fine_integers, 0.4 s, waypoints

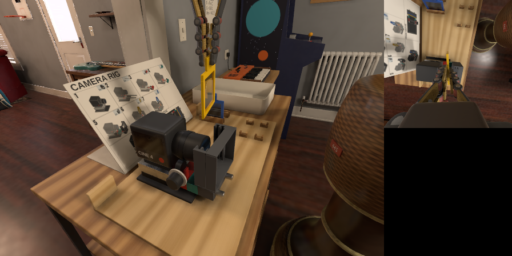R 581 112 328, 2 -2 -100, -98 18 -2, 5. Camera 542 529 394, 17 -85 -50, -98 -17 -6
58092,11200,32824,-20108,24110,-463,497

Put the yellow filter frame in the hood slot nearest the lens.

57182,19790,32037,-18161,25531,-348,0
